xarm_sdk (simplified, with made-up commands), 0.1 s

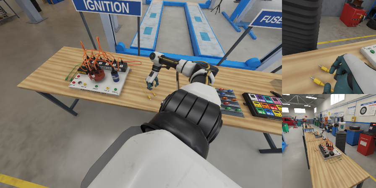R 257 -482 67, -36 3 -93, 25 97 -6, 14, tips 17 27 106, 17 67 108, 6 44 74, -10 40 66, -21 39 59. Base. Head -50 55. Camera 47 -62 664, 35 -43 -83, -76 -64 1
arm.set_servo_cartesian([256.9, -482.3, 66.8, -176.0, -20.6, 164.3])
arm.set_gripper_position(123)
arm.move_thumb(16.8, 26.6, 105.9)
arm.move_index(17.5, 67.2, 107.7)
arm.move_middle(6.4, 43.9, 74.3)
arm.move_ring(-9.9, 40.1, 66.4)
arm.move_little(-21.0, 39.5, 59.3)
base.move(0.0, 0.0, 0.0)
head.move(-49.9, 55.1)

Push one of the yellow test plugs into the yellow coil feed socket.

arm.set_servo_cartesian([252.1, -482.3, 48.2, -179.5, -22.8, 160.1])
arm.set_gripper_position(122)
arm.move_thumb(16.8, 25.9, 106.4)
arm.move_index(17.4, 67.5, 107.7)
arm.move_middle(5.6, 43.9, 73.9)
arm.move_ring(-10.0, 40.1, 66.5)
arm.move_little(-21.5, 39.4, 58.9)
base.move(0.1, 0.1, 0.0)
